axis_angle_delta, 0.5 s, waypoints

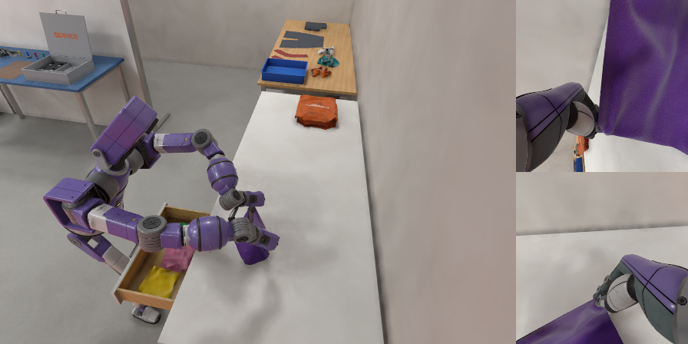R 729 5 956, -15 61 -78, 97 -7 -24, 0, tips 15 43 124, 22 49 125, 7 49 126, -13 47 122. L 620 182 955, -24 68 -70, -95 -32 1, 0, tips 3 -56 118, 20 -41 122, 9 -58 129, -12 -47 122. Base. Camera 869 -733 1956, -19 73 -66, 96 27 2

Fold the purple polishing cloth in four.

right position: 1.8 1.0 -1.5; rotation: -0.26 -0.96 -0.06 6.5; thumb: 0.5 3.6 -2.0; index: -0.3 -2.3 -1.2; middle: -0.2 -1.2 -0.7; ring: 0.0 0.1 0.0
left position: 2.3 1.1 -2.0; rotation: -0.30 -0.89 -0.35 5.8; thumb: 1.6 -2.3 -1.3; index: -0.2 1.4 -0.8; middle: -0.4 2.0 -1.1; ring: 0.0 0.0 0.0
base: 0.0 0.1 0.0
